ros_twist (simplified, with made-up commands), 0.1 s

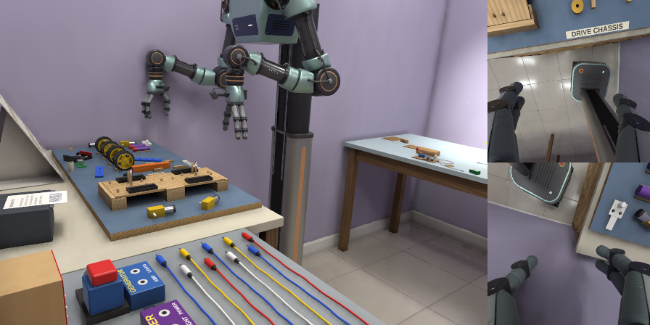R 412 -271 129, -1 0 -100, 87 50 -1, 86, tips 0 -55 146, 12 48 147, -12 48 147. L 257 254 147, 0 0 -100, 0 -100 0, 126, tips 0 75 145, 12 -74 147, -12 -74 147. Base. Camera 703 1399 379, -38 -89 -27, -92 38 4

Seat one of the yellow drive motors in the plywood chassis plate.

right_twist: {linear: {x: -0.026, y: 0.028, z: 0.012}, angular: {x: -0.01, y: 0.04, z: 0.20}}
right_gripper: {position: 0.068}
right_thumb: {thumb_x: 0.000, thumb_y: 0.031, thumb_z: -0.001}
right_index: {index_x: 0.000, index_y: -0.038, index_z: -0.001}
right_middle: {middle_x: 0.000, middle_y: -0.038, middle_z: -0.001}
left_twist: {linear: {x: -0.004, y: 0.006, z: -0.001}, angular: {x: 0.00, y: 0.00, z: 0.00}}
left_gripper: {position: 0.126}
left_thumb: {thumb_x: 0.000, thumb_y: 0.000, thumb_z: 0.000}
left_index: {index_x: 0.000, index_y: 0.000, index_z: 0.000}
left_middle: {middle_x: 0.000, middle_y: 0.000, middle_z: 0.000}
cmd_vel: {linear: {x: 0.000, y: 0.000}, angular: {z: 0.00}}
